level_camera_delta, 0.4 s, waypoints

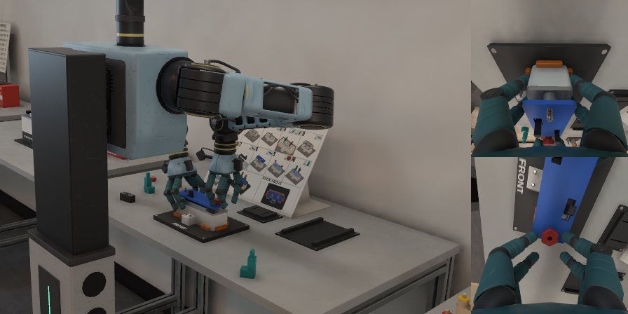R -15 505 1510, 0 100 0, 54 0 84, 33, tips 19 -25 131, 19 25 131, -19 25 131, -19 -25 131. L -119 554 1619, 23 94 -25, 74 0 68, 52, tips 19 34 131, 19 -34 131, -19 -34 131, -19 34 131. Base. Camera 1422, 1 25 97, 100 -4 0

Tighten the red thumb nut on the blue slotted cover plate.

R502500518500388500501t500499500i500501500m500500500r500500500 L500500500500500500485t500481497i499532490m499532490r499471492 B500500500
